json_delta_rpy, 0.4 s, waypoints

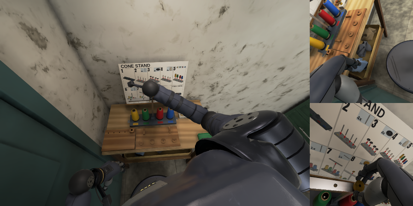R 525 -285 280, 10 0 -100, 66 -75 7, 21, tips 15 26 125, 24 62 125, 6 63 125, -10 43 56, -22 42 51. L 267 98 141, -13 25 -96, -34 90 28, 96, tips 15 12 123, 21 -106 124, 4 -106 125, -13 -107 122, -28 -104 102. Base. Head -33 52. Camera 112 -39 824, 52 -33 -79, -54 -84 0

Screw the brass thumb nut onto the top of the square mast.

{"right": {"position": {"x": 19.9, "y": -5.0, "z": 1.7}, "rotation": {"roll": -0.1, "pitch": -0.2, "yaw": -0.2}, "grip": 0.32, "thumb": {"thumb_x": 0.3, "thumb_y": -3.1, "thumb_z": -0.5}, "index": {"index_x": 0.1, "index_y": 8.0, "index_z": 0.1}, "middle": {"middle_x": 0.0, "middle_y": 7.0, "middle_z": 0.1}, "ring": {"ring_x": -0.1, "ring_y": -0.9, "ring_z": 0.9}, "little": {"little_x": 0.2, "little_y": -0.5, "little_z": 1.0}}, "left": {"position": {"x": 0.5, "y": -0.5, "z": 0.0}}, "head": {"pan": 0.2, "tilt": 0.0}}
